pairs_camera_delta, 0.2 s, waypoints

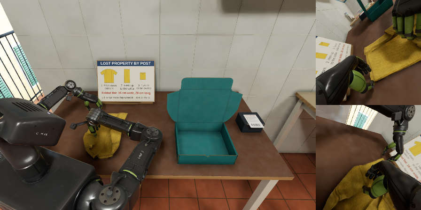R -370 163 1003, 0 80 60, -56 -50 66, 28, tips 15 26 124, 21 68 125, 4 68 125, -13 69 122, -28 71 109. L -424 37 1171, 7 79 60, -99 10 -3, 28, tips 15 -26 124, 21 -68 125, 4 -68 126, -13 -69 122, -28 -71 109. Base. Camera 1572, -1 -80 -60

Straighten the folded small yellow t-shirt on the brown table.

R: position x=-1 y=+12 z=+8 grip=+1 thumb thumb_x=+0 thumb_y=+0 thumb_z=+0 index index_x=+0 index_y=+0 index_z=+0 middle middle_x=+0 middle_y=+0 middle_z=-1 ring ring_x=+0 ring_y=+1 ring_z=+0 little little_x=+0 little_y=+0 little_z=+0 | L: position x=+0 y=+14 z=+8 rotation rx=-0.1 ry=+0.0 rz=+0.0 grip=-1 thumb thumb_x=+0 thumb_y=+0 thumb_z=+0 index index_x=+0 index_y=+0 index_z=+0 middle middle_x=+0 middle_y=+0 middle_z=+0 ring ring_x=+0 ring_y=+0 ring_z=+0 little little_x=+0 little_y=+0 little_z=+0 | base forward=+0 left=+0 turn_left=+0.0
